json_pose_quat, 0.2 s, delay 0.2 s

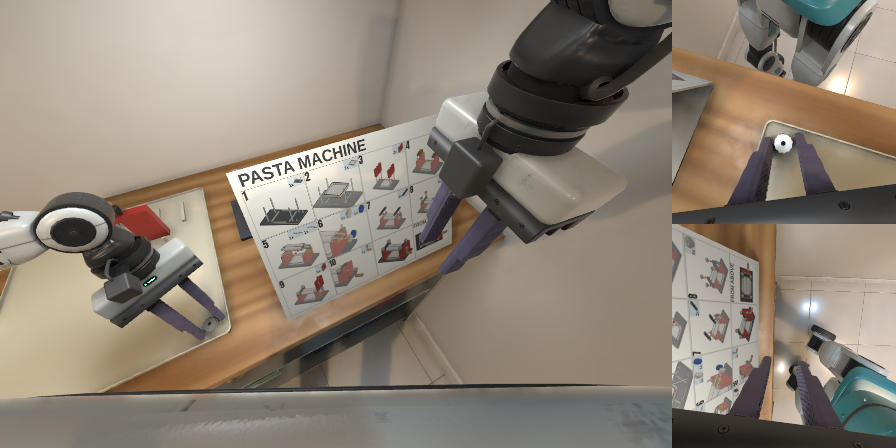R 300 -140 230, 0 0 -100, -95 -32 0, 37. L 269 241 23, -22 -27 -94, -77 64 0, 32. Base. Camera 144 -1 491, 61 -1 -80, -2 -100 0
{"right": {"position": [0.300, -0.140, 0.230], "rotation": [0.001, -0.811, 0.585, -0.001], "gripper": 0.037}, "left": {"position": [0.269, 0.241, 0.023], "rotation": [0.156, 0.420, -0.891, 0.075], "gripper": 0.032}, "base": [0.000, 0.000, 0.000]}

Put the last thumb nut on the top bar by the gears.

{"left": {"gripper": 0.000}}
